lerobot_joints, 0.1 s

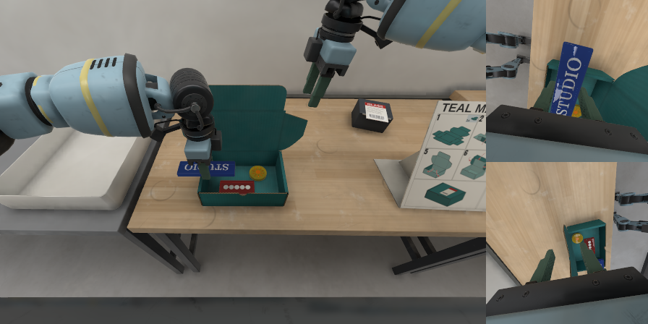R joints 132 26 -94 70 -73 94 -46, 600 -163 1074, 0 11 -99, -100 0 0, 49. L joints 121 26 -99 98 -86 83 -19, 497 94 927, 0 1 -100, 100 0 0, 45. Torso joints 415. Base. Head 0 50. Camera 187 0 1317, 64 0 -77, 0 -100 0
{"right_j1.pos": 131.7, "right_j2.pos": 26.5, "right_j3.pos": -93.5, "right_j4.pos": 69.8, "right_j5.pos": -73.3, "right_j6.pos": 94.2, "right_j7.pos": -45.6, "right_grip.pos": 45, "left_j1.pos": 121.1, "left_j2.pos": 26.2, "left_j3.pos": -99.0, "left_j4.pos": 98.2, "left_j5.pos": -86.2, "left_j6.pos": 83.3, "left_j7.pos": -18.7, "left_grip.pos": 41, "t1.pos": 414.7, "forward.pos": 0.0, "left.pos": 0.0, "turn_left.pos": 0.0, "pan.pos": 0.0, "tilt.pos": 50.0}

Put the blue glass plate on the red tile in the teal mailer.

{"right_j1.pos": 131.8, "right_j2.pos": 26.5, "right_j3.pos": -93.5, "right_j4.pos": 69.9, "right_j5.pos": -73.3, "right_j6.pos": 94.2, "right_j7.pos": -45.5, "right_grip.pos": 45, "left_j1.pos": 119.9, "left_j2.pos": 16.8, "left_j3.pos": -99.0, "left_j4.pos": 91.5, "left_j5.pos": -86.4, "left_j6.pos": 82.4, "left_j7.pos": -16.1, "left_grip.pos": 37, "t1.pos": 414.5, "forward.pos": 0.1, "left.pos": 0.0, "turn_left.pos": 0.0, "pan.pos": 0.0, "tilt.pos": 50.0}
